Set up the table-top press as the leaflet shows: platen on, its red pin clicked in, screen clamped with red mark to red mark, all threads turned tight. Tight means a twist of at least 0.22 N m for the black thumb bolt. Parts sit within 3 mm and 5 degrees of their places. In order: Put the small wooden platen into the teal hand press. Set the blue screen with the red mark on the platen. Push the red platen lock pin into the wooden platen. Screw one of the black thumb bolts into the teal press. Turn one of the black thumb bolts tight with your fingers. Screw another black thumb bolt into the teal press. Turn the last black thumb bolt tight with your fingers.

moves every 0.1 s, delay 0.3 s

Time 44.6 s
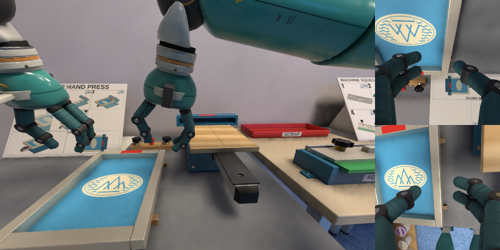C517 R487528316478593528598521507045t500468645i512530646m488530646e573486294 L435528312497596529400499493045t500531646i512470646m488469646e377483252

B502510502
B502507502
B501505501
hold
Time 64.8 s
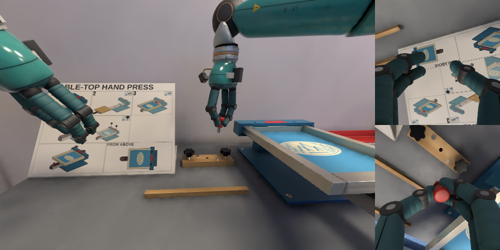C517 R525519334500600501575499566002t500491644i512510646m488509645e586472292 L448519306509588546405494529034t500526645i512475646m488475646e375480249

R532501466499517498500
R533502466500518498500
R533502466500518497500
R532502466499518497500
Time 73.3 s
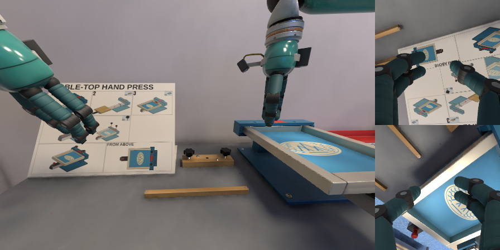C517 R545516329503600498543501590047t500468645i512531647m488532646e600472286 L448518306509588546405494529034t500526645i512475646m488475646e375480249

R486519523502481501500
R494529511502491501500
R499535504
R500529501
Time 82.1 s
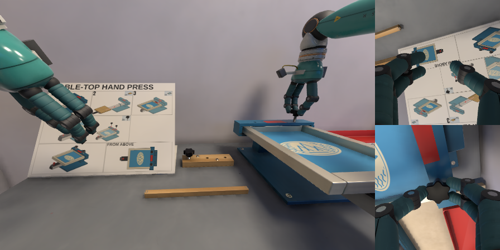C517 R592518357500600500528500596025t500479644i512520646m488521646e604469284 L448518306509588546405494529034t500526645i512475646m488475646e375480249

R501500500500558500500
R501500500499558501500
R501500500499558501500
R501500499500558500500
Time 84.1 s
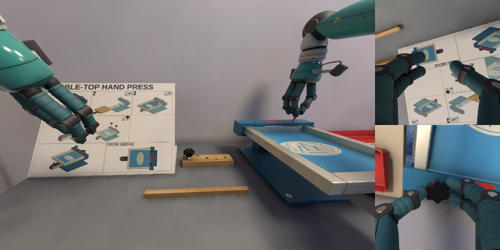C517 R593518357500600500401500490025t500478645i512519646m488521646e604471284 L448519306509588546405494529034t500526645i512475646m488475646e375480249

R499500500499558500500
R499500500500554501500t500521492i500482494m500482493
R500500499500533501500t500508498i500494498m500494498
R502500499500507500500t500499500i500501500m500501500
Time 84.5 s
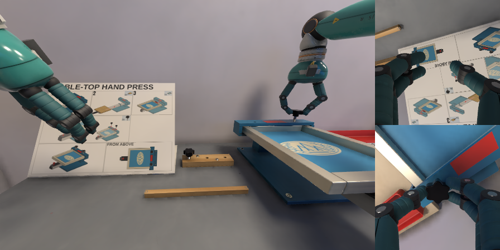C517 R593518357501600500428501569025t500478645i512519646m488521646e603472284 L448518306509588546405494529034t500526645i512475646m488475646e375480249

R502500499500477500500t500498500i500502500m500502500
R502500500501454500500t500496500i500502500m500502500
R502500500501444500500t500496500i500503500m500503500
R501500501501441500500t500494500i500506500m500504500
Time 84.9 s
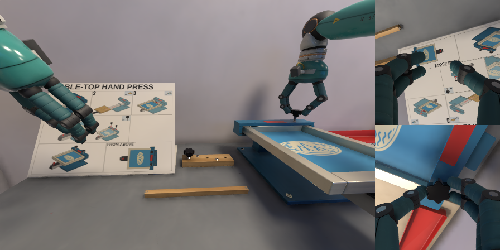C517 R593518357500600500439500579029t500477645i512522647m488523646e604472284 L448518306509588546405494529034t500526645i512475646m488475646e375480249

R500500501501440499500t500496500
R500500501501441499500
R500499501500441500500
R500500501500440500500
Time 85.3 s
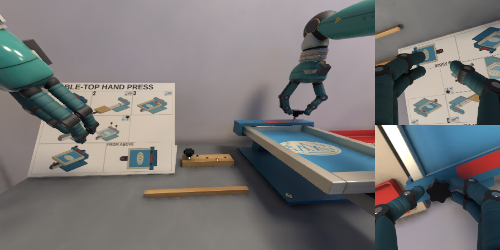C517 R593518357500600500400500504039t500471645i512527647m488527646e604471284 L448518306509588546405494529034t500526645i512475646m488475646e375480249

R499500501501440500500
R499500501501440499500
R499499501501441499500t500500501
R498500501500441500500
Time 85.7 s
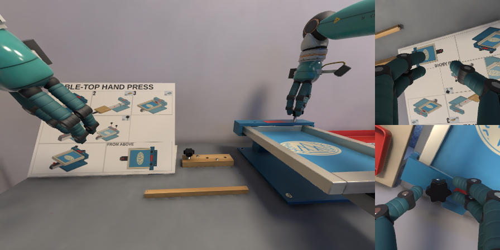C517 R593518358499600500434500425040t500470645i512529647m488528646e604470284 L448518306509588546405494529034t500526645i512475646m488475646e375480249

R499500500500440500500
R499501500501440500500m500501500
R499500499501440500500
R499500499501441499500
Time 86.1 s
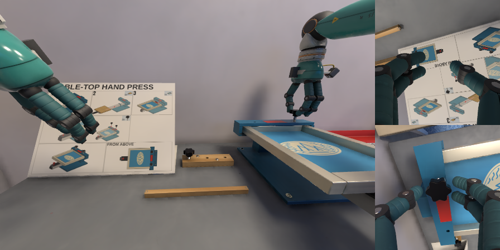C517 R592518358500600500517500401041t500470646i512529647m488528646e603470285 L448518306509588546405494529034t500526645i512475646m488475646e375480249

R499500499501441499500
R500500499500441500500
R500500499500441500500
R500500499501441500500
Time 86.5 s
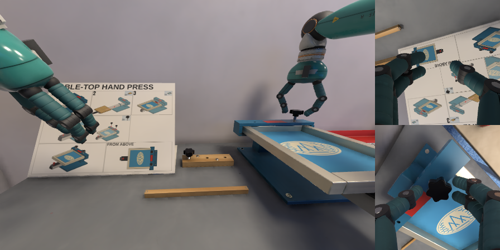C517 R592518358500600500587500451041t500470646i512529647m488528646e604469284 L448518306509588546405494529034t500526645i512475646m488475646e375480249

R500500499501440500500
R500500499500440500500
R500500499500440500500
R501500499501441500500
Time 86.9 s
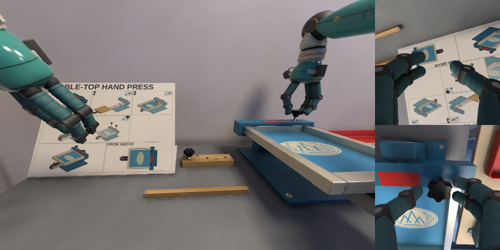C517 R592518357500600500593500537041t500470646i512529647m488529646e604469284 L448518306509588546405494529034t500526645i512475646m488475646e375480249

R501500500501441500500
R501500500500444499500t500505500i500495500m500496501
R501500500500465499500t500506500
R500500500500488500500t500506500i500495500m500495500
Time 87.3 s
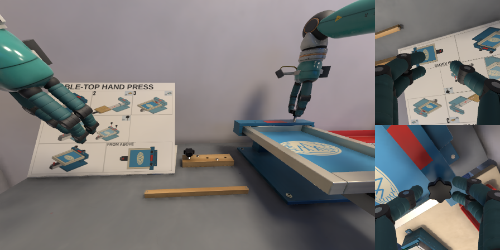C517 R592518357500600500530500595041t500470646i512529647m488529646e605469284 L448518306509588546405494529034t500526645i512475646m488475646e375480249

Rt500506500i500495500m500494500
R500500500t500506500i500495500m500494500
R500500500500500500500t500501500i500495500m500499500
Rt500512495i500491497m500491497
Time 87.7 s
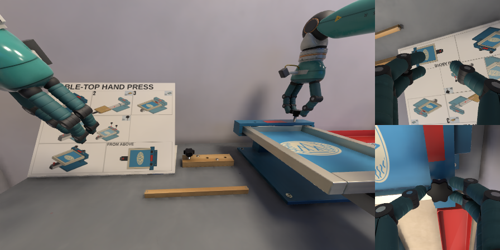C517 R593518357500600500499500600030t500477646i512523647m488524647e604468284 L448518306509588546405494529034t500526645i512475646m488475646e375480249

Rt500524489i500483493m500482493
Rt500533483i500476490m500475490
Rt500531484
Rt500531484i500476490m500475490
hold
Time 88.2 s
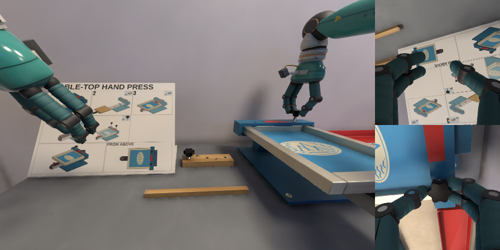C517 R593518357500600500499500600025t500479645i512521646m488522646e604469284 L448518306509588546405494529034t500526645i512475646m488475646e375480249

hold
R500499500500525500500
R500499500500549500500
R500499501499559500500t500528486i500478491m500477491
R500499501499560500500t500523490i500482494m500481493
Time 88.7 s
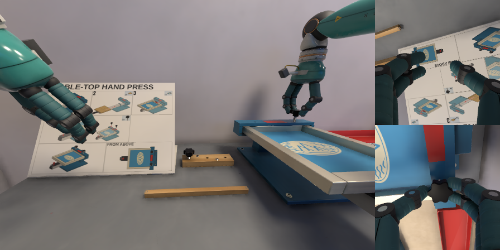C517 R592518357500600500513500599025t500480645i512521646m488522646e605469284 L448518306509588546405494529034t500526645i512475646m488475646e375480249

R500499501500560500500t500526488i500480493m500478492
R500499500500560500500t500529485i500478491m500476490
R501499500499560501500t500531484i500476490m500475490
R501499500499559501500
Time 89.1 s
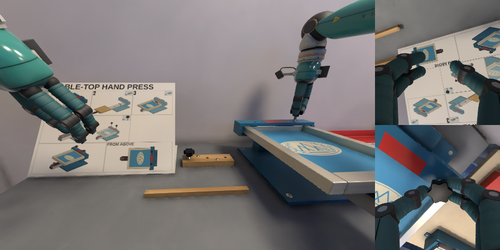C517 R592518357500600500585500553025t500479645i512521646m488522646e604469284 L448518306509588546405494529034t500526645i512475646m488475646e375480249

R501499500499559500500
R501499499499560500500
R501499499500560501500
R501499499500560501500
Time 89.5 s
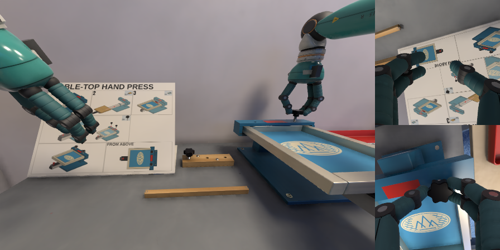C517 R592518358500600500595500468025t500479645i512521646m488522646e603469284 L448518306509588546405494529034t500526645i512475646m488475646e375480249

R501499499499559501500e499504501
R500499498499559500500
R500499498499560500500
R500499498499560501500
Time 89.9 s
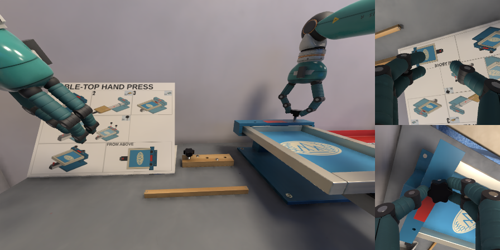C517 R593518358500600500534500406025t500479645i512520646m488522646e603470284 L448518306509588546405494529034t500526645i512475646m488475646e375480249

R500499498500559501500
R499499498500560500500
R499499498499559500500
R499499499499559501500
